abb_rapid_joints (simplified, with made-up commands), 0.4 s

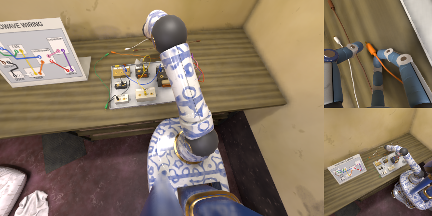R joints -21 45 -10 82 -40 51 -77, 656 -9 865, 27 -56 -78, -35 70 -62, 20, tips 0 -39 147, 6 3 146, -6 3 146. Torso joints 455. Base. Head -7 66. Camera -1 145 1456, 41 -5 -91, -12 -99 0
MoveAbsJ [-20.6,45.2,-10.4,82.4,-39.9,51.3,-77.3], v10, fine, tool0;
g_MoveTo 19.6;
Set_thumb [0.0,-39.2,146.7];
Set_index [6.3,3.4,146.2];
Set_middle [-6.2,3.2,146.3];
Set_torso [454.6];
Set_base [0.0,0.0,0.0];
Set_head [-6.9,65.9];

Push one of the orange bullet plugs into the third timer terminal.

MoveAbsJ [-25.3,46.7,-14.2,83.6,-44.8,51.4,-71.0], v50, fine, tool0;
g_MoveTo 21.0;
Set_thumb [0.0,-38.5,147.0];
Set_index [7.2,3.6,146.4];
Set_middle [-7.1,4.2,146.1];
Set_base [0.0,0.1,0.0];
